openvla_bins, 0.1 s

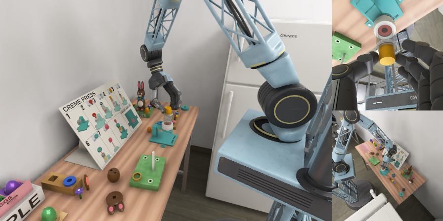R 8 -17 950, 29 95 13, 84 -32 44, 30, tips 0 -29 177, 30 35 178, 0 24 178, -30 34 178. Base. Camera 603, 3 -89 -45

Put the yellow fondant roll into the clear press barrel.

128 128 128 128 128 128 25 128 128 128 128 128 128 128 128 128 128 128 128 128 128 128
